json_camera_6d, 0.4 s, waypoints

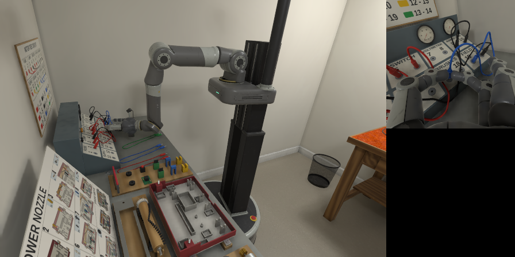R -496 -12 1198, -99 3 15, 14 -13 98, 4, tips 0 -16 159, 30 94 177, 0 11 161, -30 94 176. Base. Camera 609, 6 -90 -43
{"arm": {"position": [-0.496, -0.012, 1.198], "rotation": [-0.044, -0.991, -0.123, 0.141, -0.128, 0.982], "gripper": 0.004, "thumb": [0.000, -0.016, 0.159], "index": [0.030, 0.094, 0.177], "middle": [0.000, 0.011, 0.161], "ring": [-0.030, 0.094, 0.176]}, "base": [0.000, 0.000, 0.000]}

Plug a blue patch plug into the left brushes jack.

{"arm": {"position": [-0.498, -0.009, 1.200], "rotation": [-0.045, -0.991, -0.123, 0.142, -0.128, 0.981], "gripper": 0.000, "thumb": [0.000, -0.004, 0.151], "index": [0.030, 0.094, 0.176], "middle": [0.000, -0.008, 0.149], "ring": [-0.030, 0.094, 0.176]}, "base": [0.000, 0.000, 0.000]}
